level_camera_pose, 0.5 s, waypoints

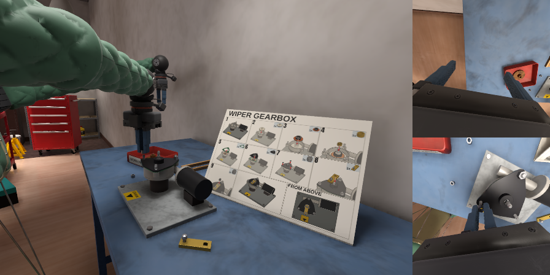R -198 185 630, 0 100 0, 95 0 -32, 12. L -259 60 1185, 0 100 0, 44 0 -90, 110. Camera 1183, 1 22 98, 100 -3 0
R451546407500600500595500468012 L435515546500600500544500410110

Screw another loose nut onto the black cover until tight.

R450546408500600500595500468007
